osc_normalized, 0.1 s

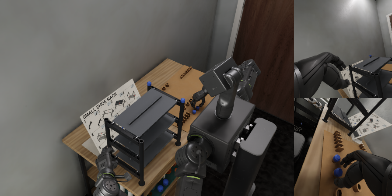R 370 -474 39, 0 1 -100, 58 81 1, 40, tips 13 13 105, 20 66 105, 5 65 105, -8 34 56, -18 33 50. L 321 373 437, 21 -72 -67, -81 26 -53, 31, tips 8 -18 104, 18 -61 105, 4 -62 105, -8 -34 56, -18 -33 50. Base. Camera -217 886 1407, 44 -60 -67, -80 -59 0

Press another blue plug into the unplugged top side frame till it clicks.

[-0.002, 0.001, -0.018, 0.000, 0.000, 0.000, 0.02, 0.000, 0.000, 0.000, 0.000, 0.000, 0.000, 0.000, 0.000, 0.000, 0.000, 0.000, 0.000, 0.000, 0.000, 0.000, 0.000, 0.000, 0.000, 0.000, 0.000, 0.000, 0.24, 0.000, 0.000, 0.000, 0.000, 0.000, 0.000, 0.000, 0.000, 0.000, 0.000, 0.000, 0.000, 0.000, 0.000, 0.000, 0.000, 0.000, 0.000]
